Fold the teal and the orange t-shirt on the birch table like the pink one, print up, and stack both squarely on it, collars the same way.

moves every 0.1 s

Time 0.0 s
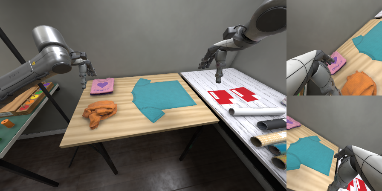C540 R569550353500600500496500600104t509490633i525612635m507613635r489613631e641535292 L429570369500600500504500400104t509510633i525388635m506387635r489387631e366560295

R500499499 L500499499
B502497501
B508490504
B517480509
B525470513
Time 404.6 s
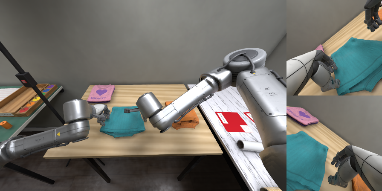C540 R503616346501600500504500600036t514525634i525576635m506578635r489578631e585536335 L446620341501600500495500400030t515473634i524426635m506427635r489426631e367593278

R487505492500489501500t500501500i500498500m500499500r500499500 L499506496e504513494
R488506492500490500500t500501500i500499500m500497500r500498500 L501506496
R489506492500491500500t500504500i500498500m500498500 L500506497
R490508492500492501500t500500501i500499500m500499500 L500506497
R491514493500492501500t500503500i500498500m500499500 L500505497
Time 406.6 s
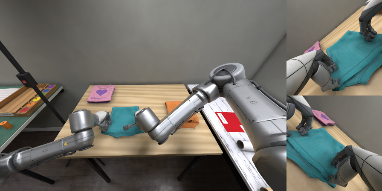C540 R494632341500600500479500598029t515528634i525573635m506573635r489574631e580550337 L446632339500600500495500400027t515471633i524427635m506427635r488426631e369602272

R511501500 L511500500m500499501
R513501499m500501501e510497498 L513501500i501498501
R514501499 L514501499m500498501
R515501500 L515501499i500497501
R517501500 L517501500t499503501
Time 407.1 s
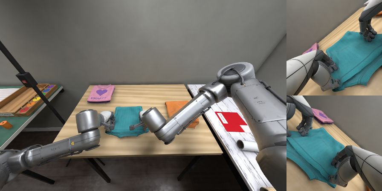C540 R501632341500600500479500598029t515528634i525573635m506573635r489574631e587549335 L453632340500600500495500400028t515471634i525428636m506427635r488426631e374605277

R518501500m501502501 L518501500i500496501
R518501499 L517501499i501496500
R517501499i500501501 L516501499t499504500
R515501499 L515501499i501496500
R513501499e512497496 L513501499m501498500
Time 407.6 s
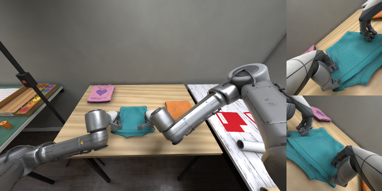C540 R509632342500600500479500598030t515528634i525574636m507574635r489574631e595548332 L461632340500600500495500400029t515472634i525427635m506427635r488426631e381609283

R512501499m499501501e510496496 L511501499
R509501499 L509501499m500497501
R506501500 L506501499i500496501
Rt500499501
hold
Ri500500499m500501501 Lt499504501
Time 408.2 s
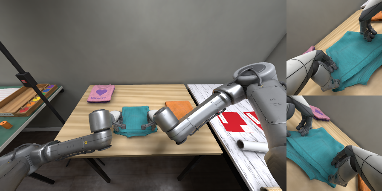C540 R512631342500600500479500598030t515528635i525574636m506574635r489574631e599547331 L464632340500600500495500400030t515472634i525426635m506426635r488426631e384610285

Rt500499500
Rt500502500i500497500m500499501r500498500 L501501500t500501500i501499501m500501500r500502500
R501500500t501505499i500498500m500499500r500495500 L501499501t500499500i500499500r500504500e498496502
R500498501t501512497i500495499m500497499r500494500 L501498501t501492498i500503499m500502499r500505500
R500499501t502517495i499492498m500495498r500495500 L500499501t501486497i499506499m500504499
R500499501t501516496i499492498 L500499501t501484496i499508499m500504499
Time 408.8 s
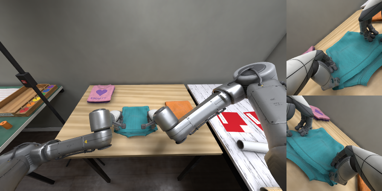C540 R512631342500600500479500598014t517539632i525568634m506570635r489568631e599546330 L464632340500600500495500400019t516465633i524430634m506429634r489431631e384610286

R500499501t500510497m500497499 L500499502t500488496m500504499r500502500
R500499501t499505499i500496499m500497500r500498500 L501499502t500492498i500505499m500504500r500503500
R500500501t499503499m500497500r500498500 L501499501t499496499i500504499r500503500
R500500502t499504499i500496499m500497500r500498500 L500499501t499497500i500504499m500503500r500503500
R499499502t499504499m500497500r500498500 L500499502t499496499i500504499m500503499r500503500
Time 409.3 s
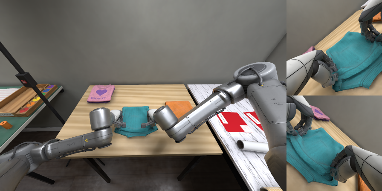C540 R512631343500600500479500598001t518547630i524563633m506566634r489565631e599546330 L464631342500600500495500400003t518454630i524437634m506434634r489435631e384609287

R499499501t499505499r500498500 Lt499495499i500504499m500503499
R500500501t499505498i499496499r500498500 L501500501t499495499i500505499r500502500
R500500501t499505498i499495499m500498499r500498500 L501500501t499495499m500503500
Rt499505498 Lt500494498r500502500
Rt499506498 L500500500t500493497i499506498m500504499r500502500
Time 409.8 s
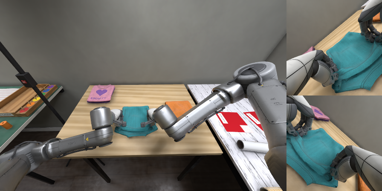C540 R512631344500600500479500598000t518547631i524563634m506563634r489562631e598546330 L464632343500600500495500400000t518453631i525437634m506436634r489439631e384609287

Rt500506498i500495499m500498500r500499500 Lt500493497r500502500
Rt500506498 Lt500493497
Rt500507498i499494499r500499500 L500499499t500493497
Rt500508497i499494498m500498499r500498500 Lt500493497
Rt500508497m500497499 Lt500493497
Rt500508497i499493498 Lt500493498i499506498
Rt500508497 Lt500493498
Rt500508497 Lt500492497
R500500500t500509497r500499500 Lt500492497i499507498m500503499r500501500
Rt500509496m500497499 L500500500t500492497
Rt500509496 Lt500492497
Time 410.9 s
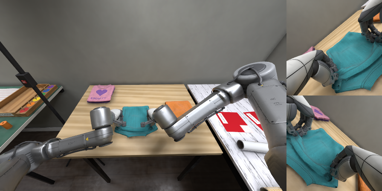C540 R512631344500600500479500598000t518547632i524562635m507562634r489559631e598546331 L464632343500600500495500400000t518454631i524437635m507437634r489440631e384609287

Rt500509496 L500500499t500492497m500504499
Rt500509497 Lt500492497
Rt500509497 Lt500491497
Rt500510496 Lt500491497i499507498
Rt500510496i499492497 Lt500491497r500501500
Rt500510496 Lt500491497
R500498500t500510496 L501498500t500491496i499508497m499504498
R500495501t500510496 L501494501t500490496
R500491501t500510496 L500491501t500490496
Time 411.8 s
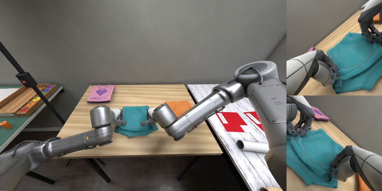C540 R511631345500600500479500598000t518547632i524562635m507562634r489559631e598545330 L464631343500600500495500400000t518454632i524438635m506438634r489441631e385609288

R501488501t500510496 L500489501t500490497
R501486502t500510496 L500486502t500490497
R500485503t500510496e501485499 L500484503t500490496
R499485503t500510496e499485499 L500485503t500490496i499509497m500504499r500501500
R500486502t500510496e500489498 L500486502t500490496
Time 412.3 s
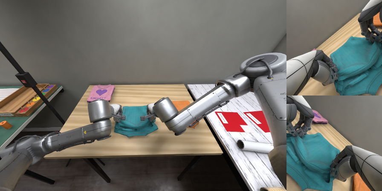C540 R511623346500600500479500598000t518547632i524562635m507562634r489559631e599539330 L464624345500600500495500400000t518453632i525437635m506439634r489442631e385606291

R500487501t500510496e501491498 L501487502t500490496
R500489502t500510496e501491499 L501489501t500490496
R501493501t500510496 L500492501t500490496
R501496500t500510496 Lt500490496
Rt500510496 Lt500490496
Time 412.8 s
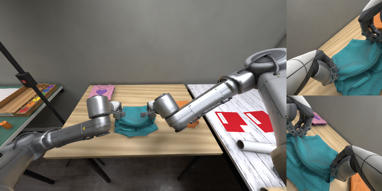C540 R512619347500600500479500598000t518547632i524562635m507562634r489559631e600535329 L464619346500600500495500400000t518453632i525438635m506439635r489442631e386603294

Rt500510496 Lt500490496
Rt500510496 Lt500490496
Rt500510496 Lt500490496
Rt500510496 Lt500490496
R500495501t500510496 L501495501t500490496
R500488506t500510496 L501487505t500490496
R500482510t500510496 L500482509t500490496
R500480511t500510496 L500481511t500490496
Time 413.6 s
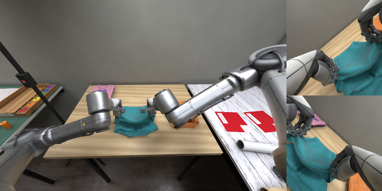C540 R511616349500600500479500598000t518547632i524562635m507562634r489559631e600531328 L464616348500600500495500400000t518453632i525438635m506439635r489442631e386601297

R500480513t500510496 L500480513t500490496
R500481515t500510496e500483496 L500480515t500490496e501484513
R500482517t500510496 L499481517t500490496
R499483519t500510496 L499482520t500490496
R500483523t500510496 L500483523t500490496
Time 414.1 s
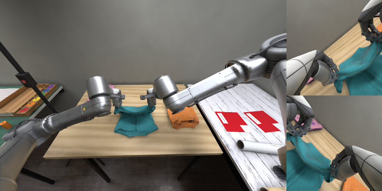C540 R511605359500600500479500598000t518547632i524562635m507562634r489559631e600523326 L464605358500600500495500400000t518453632i525438635m506439635r489442631e388593304

R500484527t500510496 L500484527t500490496
R500485532501500500500t500510496e494491500 L500485532t500490496
R499486535t500510496 L499486535t500490496
R499489536t500510496 L499490536t500490496
R499494537t500510496 L500494537t500490496
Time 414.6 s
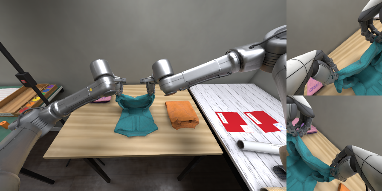C540 R510597378500600500479500598000t518547632i524562635m507562634r489559631e597519326 L463597376500600499495499400000t518453632i525438635m506439635r489442631e392585311

R500500538t500510496e486505508 L500499539t500490496
R500504540t500510496e485508509 L499504540t500490496
R500507539t500510496e484512510 L499508539t500490496
R500511537t500510496e483516511 L499511537t500490496
R500512533t500510496e483515510 L499513533t500490496
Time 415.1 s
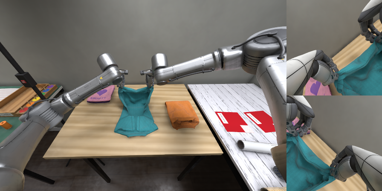C540 R510600397500600499479501598000t518547632i524562635m507562634r489559631e589523330 L463600396500600499495499400000t518453632i525438635m506439635r489442631e400582317

R499514528t500510496 L500513529t500490496
R499516524500500500500t500510496 L499515525500500500500t500490496
R500517522499500500500t500510496 L500518521t500490496
R500519519499500500500t500510496 L500520519500500500500t500490496
R500520516t500510496 L500521516500500500500t500490496
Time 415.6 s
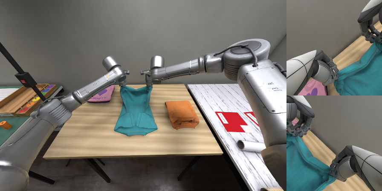C540 R509610413501600497479503598000t518547632i524562635m507562634r489559631e581531334 L462610411500600497494497400000t518453632i525438635m506439635r489442631e407582320

R500520513500500500500t500510496 L500520514499500500500t500490496
R500520512499501499500t500510496 L500521512t500490496
R499520511t500510496 L500520510t500490496
R499520509500500500500t500510496e483517505 L500520508500500500500t500490496
R500514508t500508497i499493497 L500515508t500491497
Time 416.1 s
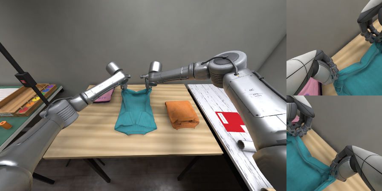C540 R509621420501600495480505598000t518547632i524562635m507562634r489559631e574540337 L462621418500600495494495400000t518453632i525438635m506439635r489442631e413584321

R501506507t500507498i500494498m499498500 L500506507t499498500i499505499m500502500r500498500
R501500506501500500500t500505498i500495498 L500500507t498507501i500499500m501497500r500493500
R500499506502500500500t499499500i500498499m500501500r500503500 L500499506502500500500t498510501i500497500m501496500r500492500
R500499506t498491502i500503500m500503500r500507500 L500499507t498509501r500495500
R500499507502500500500t498487502i500507501m500507501r500509500 L499499507502500500500t499508501i500495501m500495501r500495500
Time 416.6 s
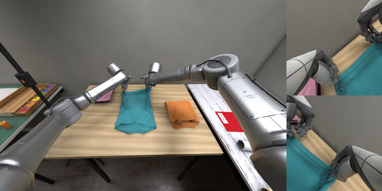C540 R509623425501600497479504598002t518544633i525562634m506563635r489562631e571542337 L462623423500600496494497400011t516463634i525436635m507436635r489435631e416584323

R500499507502500501500t498490502i500505501m500504501r500505500 L500499507502500500500t499504500r500497500
R500500506t499492500i500505500m500505500r500505500 L501499506502500500500t499505500i500495500m500495500r500494500
R501499506502500500500t500497500i500502500m500502500r500502500 L501499506t500502500i500498500m500498500r500498500
R500499506502500500500t499495500i500505500m500504500r500505500 L500499507502500500500t499504500i500496500m500496500r500496500
R501497505t499494500i500506500m500506500r500506500 L499497505t499505500i500495500m500495500r500495500
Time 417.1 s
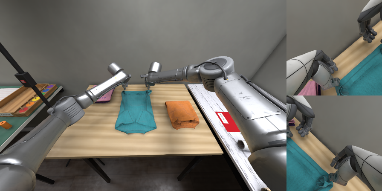C540 R509623429500600499479501598021t516532634i525569635m506569635r489569631e568545338 L462623427500600499494499400022t515468634i525430636m507430635r489430631e419583324

R502493502502500501500 L498493502502500500500e502494503
R503489500t500499500i500501500m500502500r500501500 L498488500502501500500t500501500i500499500m500499500r500499500
R505486499502499500500t500499500i500500501r499500500 L497485499502501500500t500501500i500499500m500499500r500499500
R505484499502498500500 L497485499502501500500r501500500
R505483499502499501500r500501500 L497483500502502500500r500499500
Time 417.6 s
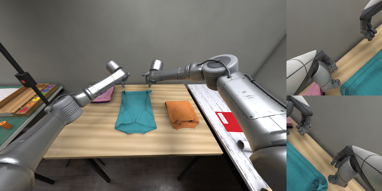C540 R510619431500600502478498598031t515527634i525574636m506574635r488574631e571542337 L460619429500600502493502400031t515473634i525426636m507426635r489425631e417580324

R506483499502499501500t500501500i500500499r501500500 L496482500502502500500t500499500i500501500m500501500r500501500
R505484499502499500500t500501500 L496483499502502500500t500499500i500501500
R505485500502499500500 L497486499502502499500
R504488499502499500500e501494499 L498488499502501499500
R503492499 L498492499
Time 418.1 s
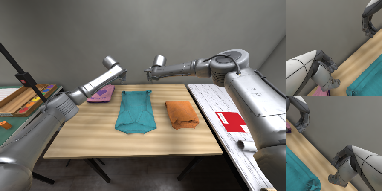C540 R513610431499600507476493597031t515528634i525574635m506574635r489574631e575537336 L459610430501600507489507401030t515472634i525426636m507426635r489426631e413578324

Rr499500500
hold
R500499498
hold
R500499495t500501500i500498500m500498500r500499500 L501499495t500499500i500501500r500501500
R498501489499500500500t500504500i500499500m500499500 L502500489t500494499i500504499m500502499
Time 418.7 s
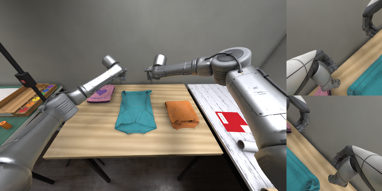C540 R513609431499600507476493597030t515528634i525574635m506574635r488574631e576536336 L459609429501600507489507401029t515472634i525427636m507426635r489426631e413578324

R497504483t500501500i500500501m500499500r500499500 L502502484499500501500t500498500i500502500m500503500r500502500
R496505480498500500500t500502500i500498500m500498500r500498500 L503504481498500501500t500497500i500502500m500501500r500502500
R495507480t500503499r500496500 L503506480497500500500t500501500i500500501r500501500
R494510479497500500500t500501500i500498500r500499500 L503509479497500500500t500501500r500503500
R494513479497500499500t500503500i500496500m500496500r500497500 L504511479497500500500t500497499i500503499m500502500r500505500e493507494
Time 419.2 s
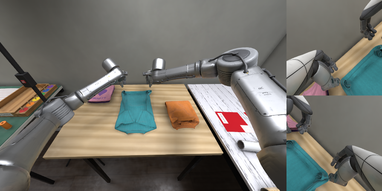C540 R511613421499600503476497597024t515532634i525571635m506571635r488571631e580537335 L460613419500600504490504401025t515469634i525429636m507428635r489429631e408583320

R493514480497500499500i500496500m500495500r500496500 L504514479497500500500t500500501i500503499m500501500r500501500
R493515482t500503500i500495500m500495500r500495500 L503514481t500497501i500506500m500504500r500502500
R494517484t500503500i500496500m500496500r500496500e496508502 L503515484498500500500i500503500m500505500r500503500
R494518487499500500500t500503500i500496500m500497500r500496500e495510502 L503516487t501495500i500504500r500505500
R495517490t500503500e495512502 L503517489t501495500m500505500
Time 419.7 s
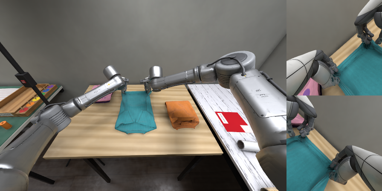C540 R508621413500600501476499597014t516535634i525565635m506565635r488565631e580540336 L462620411500600500490500401016t516466635i525435635m507433635r489434631e404588316

R496516492t500503500i500497500m500498500r500498500 L502515492t500497500m500502500r500503500
R496515494t499500500i500499500m500499500r500497500 L501514493t500494498i500503499r500505500
R497511498t500506499i499496499m500497499r500494500 L501510497t500499500i500501500m500501500r500501500
R499505503t501512496i499493497m500496498 L501504503t500497499i500501500r500502500
R501501507t501516495i499491497m500495498r500496500 L500500508t500492498i499504499m500503499r500502500
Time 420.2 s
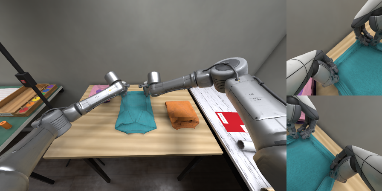C540 R505629411500600500476500597000t517543633i524558634m506560634r488558632e579545336 L463628409500600500490500401007t517460634i525438635m507437635r489439631e405592314

R501500509t500511496 L500499509t501485495i499508497m500504498r500503500
R501500510t500507497 L500499510t501486495i499507497m500504498
R501500510t500506498m500499500r500499500 L500499511t500492497r500502500
R501500511t498492503i500504501m500504502r500506500 L500500512t498509503i500497502m500498502r500497500
R500500513 L500501513r500496500
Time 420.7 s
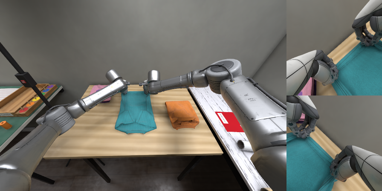C540 R506630417500600500476500597000t518546632i524558634m506558634r488557631e575547337 L462628415500600499490499401000t518453632i524440634m507440634r489441631e409590317

R500500514501500500500 L501500514
R500500515502500500500 L500500515502500500500
R501500515503500500500 L501501516503500500500
R500500512e486506501 L502501513
R500499506502500501500
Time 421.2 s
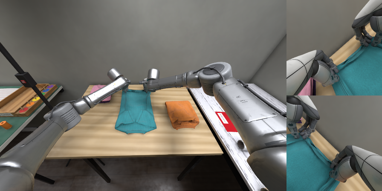C540 R505631426500600502476498597006t517540634i525561635m506561635r488562632e569550337 L463630424500600501489502401006t517460634i525438636m507439635r489438631e415588320

hold
hold
L500499499501500500500
L500499499
hold
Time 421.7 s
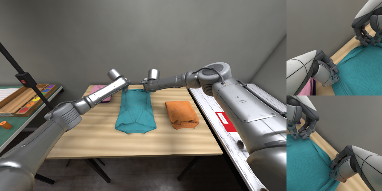C540 R505631426499600503476497597006t517540634i525561635m506561635r488562632e569550338 L463630424500600503489503401006t517460634i525438636m507439635r489438631e415588320

hold
hold
hold
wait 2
R501499502t500497500i500503500m500503500r500502500 L501500503t500502500i500498500m500498500r500498500
R501500506501500500500t499495500i500505500m500505500r500504500 L501500507501500500500t499505500i500496500m500495500r500496500
